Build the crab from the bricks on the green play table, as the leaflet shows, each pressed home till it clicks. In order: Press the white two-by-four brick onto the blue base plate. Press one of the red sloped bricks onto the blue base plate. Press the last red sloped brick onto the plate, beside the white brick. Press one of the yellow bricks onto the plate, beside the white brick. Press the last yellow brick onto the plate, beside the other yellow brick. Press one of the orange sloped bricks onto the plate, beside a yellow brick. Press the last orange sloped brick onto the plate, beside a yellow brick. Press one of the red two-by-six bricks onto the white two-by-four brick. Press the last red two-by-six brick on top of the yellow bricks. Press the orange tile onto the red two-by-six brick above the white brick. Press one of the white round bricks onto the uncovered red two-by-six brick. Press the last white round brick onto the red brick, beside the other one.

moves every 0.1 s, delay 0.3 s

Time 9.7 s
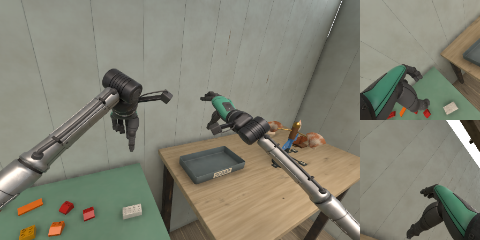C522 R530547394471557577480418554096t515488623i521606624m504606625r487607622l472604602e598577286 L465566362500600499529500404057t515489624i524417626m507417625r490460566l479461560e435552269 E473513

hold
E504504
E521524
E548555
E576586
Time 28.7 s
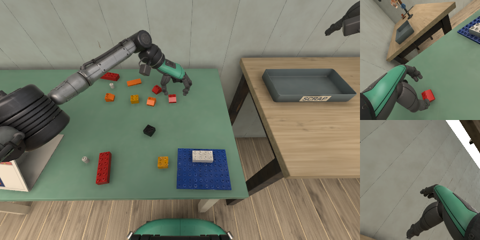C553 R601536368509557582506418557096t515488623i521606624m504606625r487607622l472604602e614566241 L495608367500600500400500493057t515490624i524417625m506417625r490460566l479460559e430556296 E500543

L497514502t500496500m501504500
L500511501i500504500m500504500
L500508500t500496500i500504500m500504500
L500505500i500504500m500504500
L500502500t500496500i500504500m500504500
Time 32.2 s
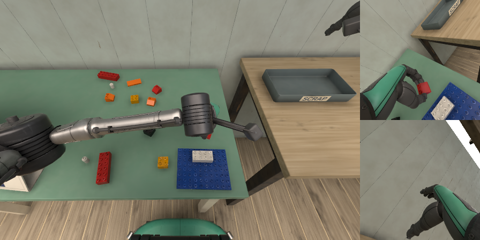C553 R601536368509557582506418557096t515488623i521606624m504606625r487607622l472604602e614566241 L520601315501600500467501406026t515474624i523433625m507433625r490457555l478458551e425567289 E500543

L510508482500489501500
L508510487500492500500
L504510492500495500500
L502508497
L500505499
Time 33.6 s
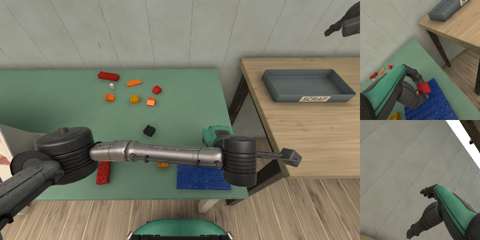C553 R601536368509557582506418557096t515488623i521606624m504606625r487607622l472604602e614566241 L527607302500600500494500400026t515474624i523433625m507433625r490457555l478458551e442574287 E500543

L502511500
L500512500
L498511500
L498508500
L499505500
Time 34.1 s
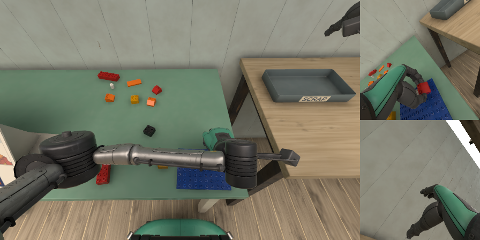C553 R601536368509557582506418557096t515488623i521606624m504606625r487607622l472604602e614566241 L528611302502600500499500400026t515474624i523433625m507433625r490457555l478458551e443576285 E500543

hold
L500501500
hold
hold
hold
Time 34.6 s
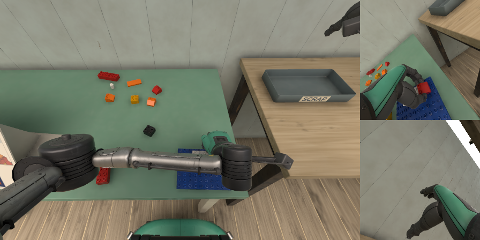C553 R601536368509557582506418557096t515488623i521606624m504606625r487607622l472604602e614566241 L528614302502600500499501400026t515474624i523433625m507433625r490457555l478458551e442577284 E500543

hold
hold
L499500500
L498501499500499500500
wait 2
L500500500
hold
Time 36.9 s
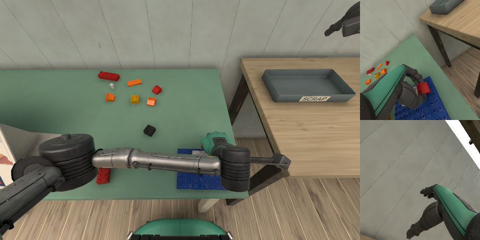C553 R601536368509557582506418557096t515488623i521606624m504606625r487607622l472604602e615566241 L528616303503600501500501400025t514474624i524434625m506433624r490457555l478458551e441577285 E500543

L500500500i500499500m500499500
L500499500t500501500i500498500m500499500
L500494499t500501500i500498500m500498500
L500487500t500502500i500497500m500497500
L496478506500498500500t501508500i500491500m500491500r500502504l501501503
L490473514500496500500t501512500i500486500m500486500l500501503
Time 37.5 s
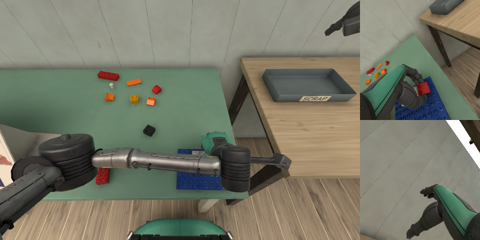C553 R601536368509557582506418557096t515488623i521606624m504606625r487607622l472604602e614566241 L528615302503600501500501400030t514477624i524432625m506431625r490457555l478458551e441577284 E500543

L481476528500492500500m500489500r500502507l501502506e490488508
L474484539500490501500r500500504l500501503e484488508
L469491546500488501500m500499501r500500504e482490506
L468496547500487501500l500500502e482492504
L468497547500487500500r500500502
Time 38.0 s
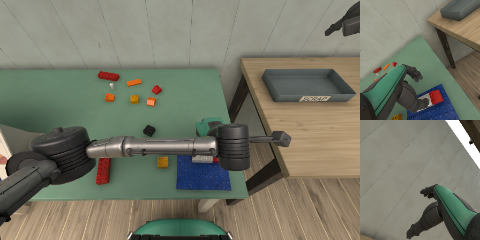C553 R601536368509557582506418557096t515488623i521606624m504606625r487607622l472604602e614566241 L522605310503600501508501400055t515488624i524418625m506417625r490459561l478460555e440574287 E500543

L468497547500487500500r500500502
L468498547500487501500l501500502
L468498547500488501500r500501501
L468498547500488501500e494489506
L468497547500487500500e497487507
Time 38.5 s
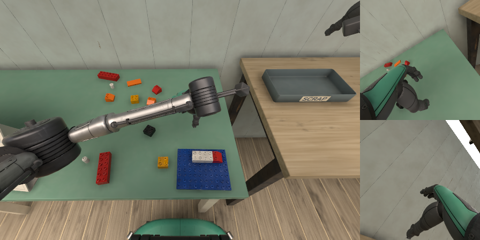C553 R601536368509557582506418557096t515488623i521606624m504606625r487607622l472604602e614566241 L506602335502600501530500405057t515490624i524417625m506417626r490459565l478460558e431570289 E500543

L468497547500487500500
L468497547500487501500
L469498546501488501500
L470500544501488501500
L474503539500490500500
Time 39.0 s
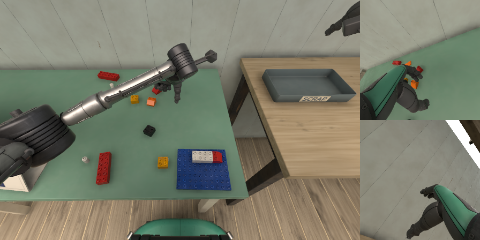C553 R601536368509557582506418557096t515488623i521606624m504606625r487607622l472604602e614566241 L490601360501600500551499414057t515490624i524417625m506417626r490460566l479460559e430564292 E500543

L478507533500491500500
L484512524501493500500
L490515516501496501500
L496513508
L500509502
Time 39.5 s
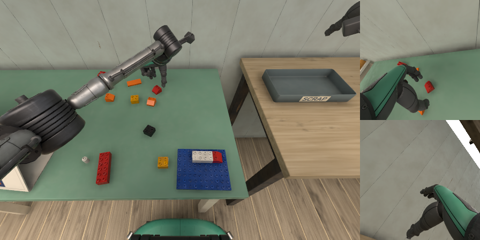C553 R601536368509557582506418557096t515488623i521606624m504606625r487607622l472604602e614566241 L476603380501600499566499425057t515490624i524417625m506417626r490460566l479460559e436559296 E500543

L500505499
L500502500
L500500500
hold
hold
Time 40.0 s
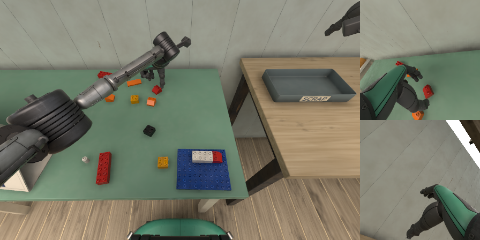C553 R601536368509557582506418557096t515488623i521606624m504606625r487607622l472604602e614566241 L474608383500600500568500426057t515490624i524417625m506417626r490460566l479460559e440559296 E500543

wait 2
L500504500500499500500t500494501i500505500m500505500
L500508500
L500512500i500505500m500505500
L500513500t500496500i500505500m500506500
L500513500t500496500i500505500m500506500e501501500
L500511500t500496500i500505500m500506500e501500500
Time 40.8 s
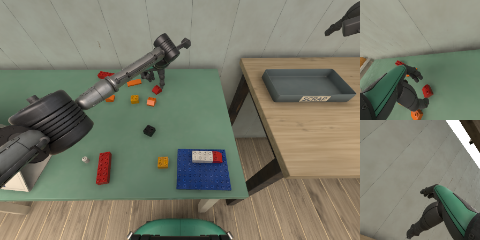C553 R601536368509557582506418557096t515488623i521606624m504606625r487607622l472604602e614566241 L474610383500600500568500427049t515485625i524421625m506421626r490460566l479460559e440559296 E500543

L499508500t500495500i500505500m500506500
L500505500t500495500i500505500m500506500
L500502500t500495500i500505500m500506500
Lt500495500i500505500m500506500
Lt500499499i500505500m500501499
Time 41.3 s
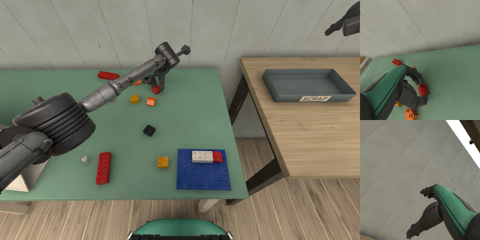C553 R601536368509557582506418557096t515488623i521606624m504606625r487607622l472604602e614566240 L474616383500600500568500427036t515480625i524428625m506430626r490460566l479460559e441560295 E500543

Lt500496499i500501500m500502499
Lt501486497i499504499m500507498r500500499l500500499
Lt502475493i498509497m500511496r500500497l500500497
Lt503470490i498513496m499515494
L500494500r500500497l501500497
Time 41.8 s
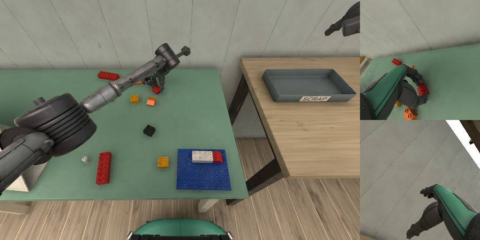C553 R601536368509557582506418557096t515488623i521606624m504606625r487607622l472604602e614566241 L474616383500600500568500427029t515478625i524434626m506434626r490460566l479460559e442560295 E500543

L500487499i499514496r500500497l501499498
L502477494500501500500l501499498
L504471486500503500500r500500497l500500498
L511473471500508500500
L517481457500513500500r500499497l500500498
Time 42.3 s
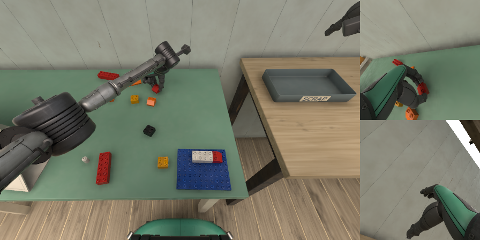C553 R601536368509557582506418557096t515488623i521606624m504606625r487607622l472604602e614566241 L475614383500600500568500427026t515475624i524433625m506434626r490460562l479460556e441560295 E500543

L521490448500515500500e469512488
L521495446499515500500e473511488
L521498445499515500500r500499498l500499499e479510488
L522499445499516500500e483510488
L522498446499516500500e487509490
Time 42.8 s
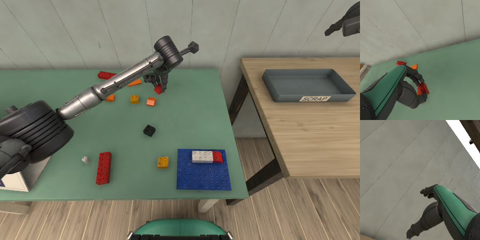C553 R601536368509557582506418557096t515488623i521606624m504606625r487607622l472604602e614566241 L481603367500600501556501417026t515475624i524434626m506434626r490459558l479460553e428563292 E500543

L522498446499516500500t502473491r499498499l500499499e490509491
L522498446499516500500e494508493
L522498446499515500500e497507494
L522499446499515500500e500507495
L521499448499515500500e502507496
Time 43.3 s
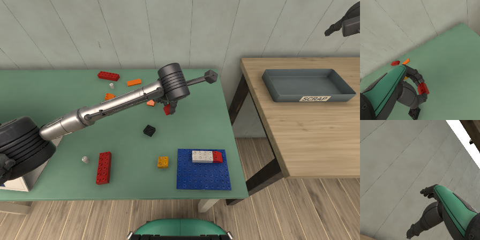C553 R601536368509557582506418557096t515488623i521606624m504606625r487607622l472604602e614566241 L491602340500600501531501405026t515475624i524434625m506434626r490458556l478458551e419568287 E500543

L519502454499514500500e504507496
L516506461499512500500e505507496
L512509471499509500500e504507496
L509512479499506500500e502506496
L505511488e501505497
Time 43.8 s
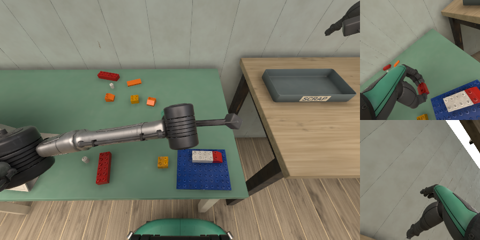C553 R601536368509557582506418557096t515488623i521606624m504606625r487607622l472604602e614566241 L501601313500600501506501400026t515475624i524434625m506434626r490457556l478458551e419571284 E500543

L502508495
L500506499
hold
hold
hold
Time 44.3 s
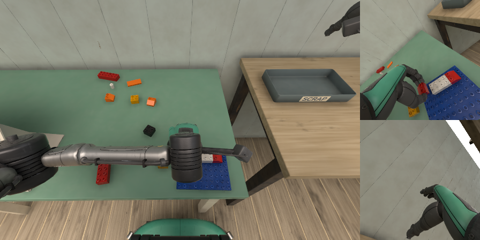C553 R601536368509557582506418557096t515488623i521606624m504606625r487607622l472604602e614566241 L505607303500600500496500400026t515475624i524434625m506434626r490457556l478458551e420574283 E500543

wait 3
L500503499501501500500
L501506499502502500500
L501509499502502500500
L500511499
L501511499501500500500
L502509500
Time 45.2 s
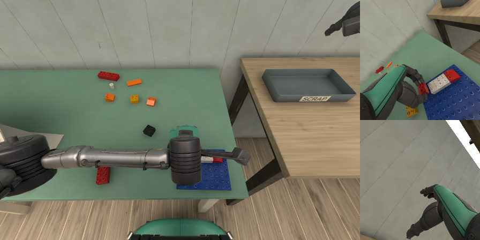C553 R601536368509557582506418557096t515488623i521606624m504606625r487607622l472604602e614566241 L505608303500600501495501400026t515475624i524434625m506434626r490457556l478458551e420575282 E500543

L502507500
L501505500
hold
hold
hold
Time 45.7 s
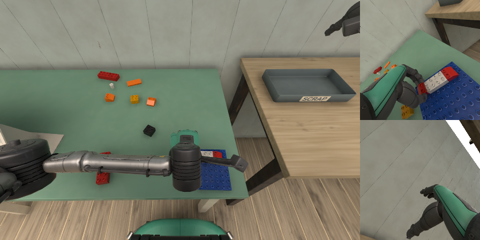C553 R601536368509557582506418557096t515488623i521606624m504606625r487607622l472604602e614566241 L506614303500600503494503400026t515475624i524434625m506434626r490457556l478458551e419576281 E500543

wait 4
L500501499
hold
hold
L500500499
hold
Lt504473491i497514495
hold
hold
hold
L500503500t504468488i499517494m500518492
L500505500500499500500t504467488
L500507500m499518492
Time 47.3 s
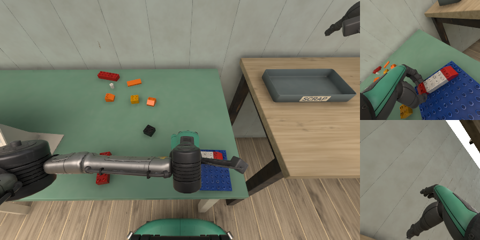C553 R601536368509557582506418557096t515488623i521606624m504606625r487607622l472604602e614566241 L506614303500600503494503400026t515475624i523434625m506434626r490457556l478458551e419576280 E500543

L500508500
L500510500t504466487
L500510500
L500510500
hold
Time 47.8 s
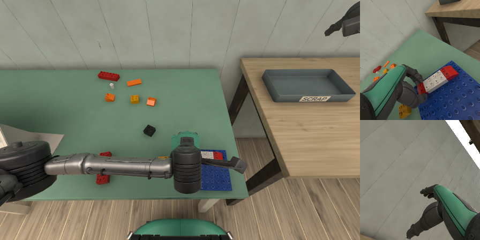C553 R601536368509557582506418557096t515488623i521606624m504606625r487607622l472604602e614566241 L506615303500600503495503400025t515475624i524434625m506435625r490457556l478458551e420577280 E500543

hold
L500505500t502482495i499508498m500509497
L500501500500500500500t500499500i500500501m500500501e499498502
L501500500t500501500i500499500m500499500
L501499500t500501500i500499500m500499500
L500494500t500501499i500498499m500498499
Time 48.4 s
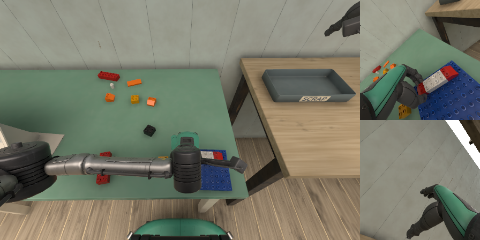C553 R601536368509557582506418557096t515488623i521606624m504606625r487607622l472604602e614566241 L506615303500600503495503400026t514475624i524434625m506434625r490457556l478458551e420577280 E500543

L499488500t500502500i500497500m500498500
L496479504500503500500t501507500i500491500m500491500r500502504l501502502
L491474510500507500500t501511500i500486500m500486500l500501503
L484478519500512500500t501510500i500488500m500487500r500502507l501502506
L478485525500516500500r500500504l500501504
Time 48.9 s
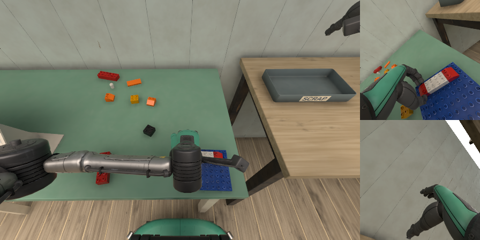C553 R601536368509557582506418557096t515488623i521606624m504606625r487607622l472604602e614566241 L506612303501600503495503400033t514479624i524430625m506431625r490457556l478458551e420576281 E500543

L474491529500518500500r500500504e458473493
L474494530500519500500l500500502
L474496531499519500500r500500502
L474498530499519500500r500500502
L474498530500519500500l501500501
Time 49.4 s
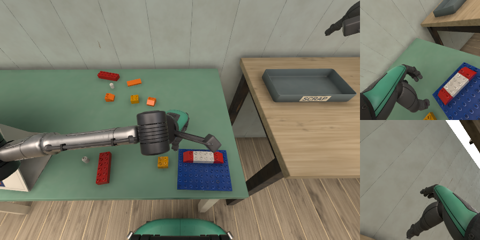C553 R601536368509557582506418557096t515488623i521606624m504606625r487607622l472604602e615566241 L497603315501600503470503405058t515490624i524417625m506417625r490459563l478460557e406566281 E500543

L474499529500519500500r500501501
L474498530500519500500
L474498530500519500500l500501501
L474498530500519500500
L475498530500519500500
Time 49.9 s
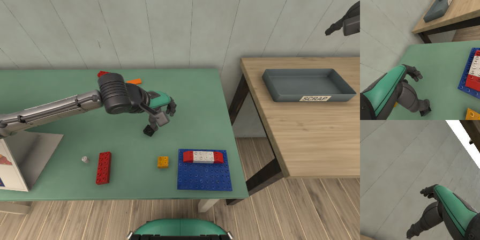C553 R601536368509557582506418557096t515488623i521606624m504606625r487607622l472604602e615566241 L483602330501600501440502420058t515490624i524417625m506417625r490460566l479460559e391556275 E500543

L474498530500519500500
L474498530500519501500
L475498530500519501500
L476498530500519500500
L475500529500519500500
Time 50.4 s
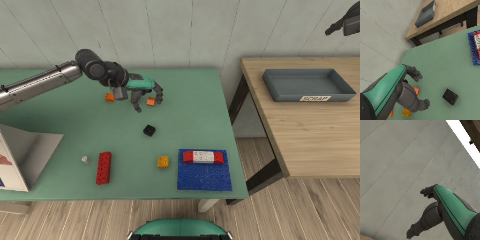C553 R601536367509557582506418557096t515488623i521606624m504606625r487607622l472604602e614566241 L470601346501600501417501444058t515490624i524417625m506417625r490460566l478461560e389551275 E500543

L476502528500518501500
L479505525500516501500
L482507521501514500500
L486511515501510500500
L490513511500507501500
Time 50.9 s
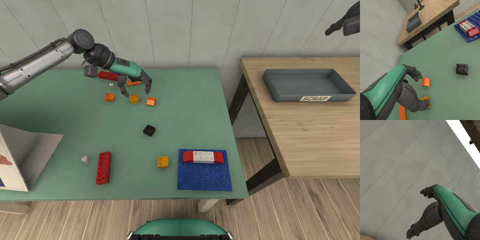C553 R601536367509557582506418557096t515488623i521606624m504606625r487607622l472604602e615566241 L458601362501600500403501474058t515490624i524417625m506417625r490460566l478461560e397551282 E500543

L495512506500504501500
L498509502
L499505500
hold
hold
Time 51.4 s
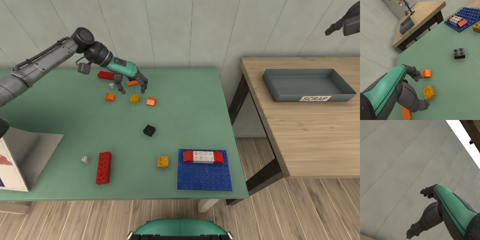C553 R601536367509557582506418557096t515488623i521606624m504606625r487607622l472604602e614566240 L453607368501600500401501488058t515490624i524417625m506417625r490460566l478461560e406552289 E500543

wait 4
L500504499500499500500t500494500i500505500m500505500
L500508498e498500498
L500512498500499500500i500505500m500505500
L499513499500499500500t500496500i500505500m500505500
L500513499t500496500i500505500m500505500
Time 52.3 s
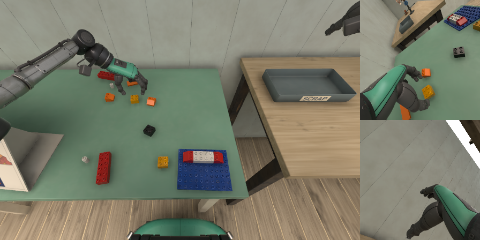C553 R601536368509557582506418557096t515488623i521606624m504606625r487607622l472604602e614566241 L453608368500600500401500487056t515489624i524418625m506418625r490460566l478461560e407553288 E500543

L500511500t500496500i500504500m500505500
L500508500t500496500i500504500m500505500
L500505500t500496500i500504500m500505500
Lt500496500i500504500m500505500
Lt500496500i500504500m500505500
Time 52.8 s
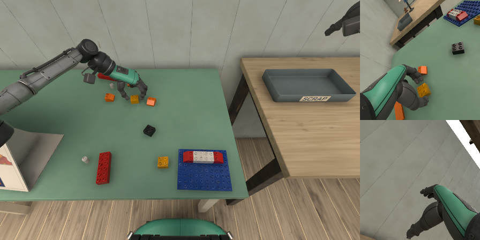C553 R601536368509557582506418557096t515488623i521606624m504606625r487607622l472604602e614566241 L453615367500600500401500486040t515482624i524426625m506426626r490460566l478461560e407555288 E500543

Lt500496500i500504500m500505500
Lt500501500i500504500m500501500
Lt500499500i500499500m500501499
Lt501487497i499504499m500506497r500500499l500499499
Lt502474492i499509497m500512495r500500497l501500497
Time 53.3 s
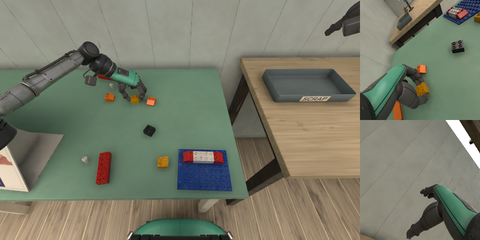C553 R601536368509557582506418557096t515488623i521606624m504606625r487607622l472604602e614566241 L453616367500600500401500486029t515477625i524432625m506433626r490460566l478461560e408555288 E500543

L500495500t503467488i498515495m499516493l501499497
L501488499t502469489i498516495r500500497
L504478496m499517493r500500497l501499498
L508471491l500500498
L519474480500501500500m500516494r500500497l500500498
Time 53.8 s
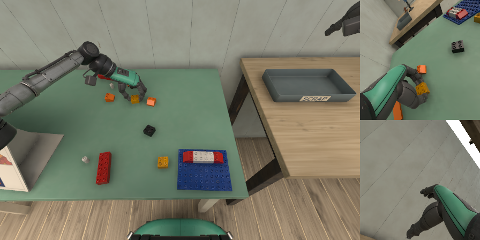C553 R601536368509557582506418557096t515488623i521606624m504606625r487607622l472604602e614566241 L453615367500600500401500486026t516474624i524433625m506434625r490460564l479461557e407555288 E500543

L530481469500503500500e482495489
L537490462500503500500r500499497l500499498
L539494460500503500500
L540498459499503500500
L539497460499503499500r500499498l500499498
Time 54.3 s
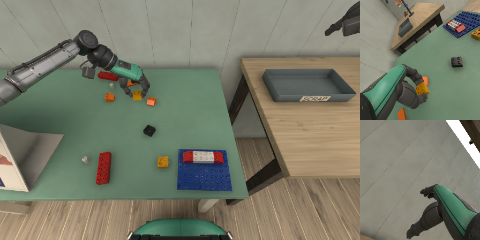C553 R601536368509557582506418557096t515488623i521606624m504606625r487607622l472604602e614566241 L460604360500600501401500488025t515475624i523434625m506434625r490460560l479460554e401552285 E500543

L539497461499503499500
L539498461500503500500e501500500
L539498461500503500500r500498499e504500503
L539497461500503500500e506501505
L539498460499503499500
